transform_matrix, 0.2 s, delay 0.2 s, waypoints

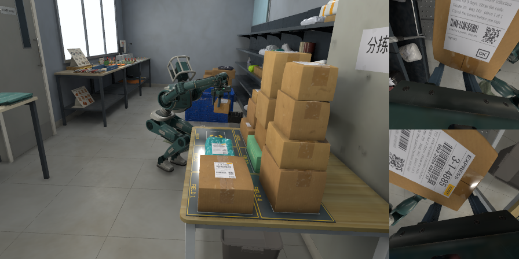R 507 -162 811, -2 -5 -100, 90 -44 0, 60. L 499 33 812, 14 10 -98, -93 -34 -17, 44. Base. Camera 1423 -1940 1307, -50 80 -34, 84 54 3
right matrix: 0.439 0.898 -0.021 0.507 0.897 -0.440 -0.047 -0.162 -0.051 0.001 -0.999 0.811; gripper: 0.060
left matrix: 0.350 -0.926 0.140 0.499 -0.936 -0.338 0.102 0.033 -0.047 -0.167 -0.985 0.812; gripper: 0.044
base: 0.000 0.000 0.000

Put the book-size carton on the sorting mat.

right matrix: 0.405 0.914 -0.018 0.504 0.914 -0.405 -0.032 -0.150 -0.036 -0.003 -0.999 0.813; gripper: 0.055
left matrix: 0.371 -0.917 0.146 0.500 -0.928 -0.361 0.091 0.024 -0.031 -0.169 -0.985 0.813
base: 0.024 -0.063 0.001
